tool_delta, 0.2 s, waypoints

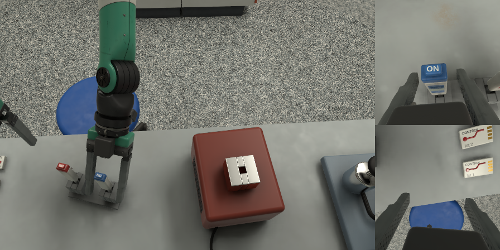R -358 579 271, 0 100 0, -98 0 18, 80. L -149 606 159, -16 72 -68, -97 0 23, 55. Camera 681, 3 88 47, 100 -4 0

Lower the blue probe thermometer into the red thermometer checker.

R500500500500500500500 L500500502500500500500
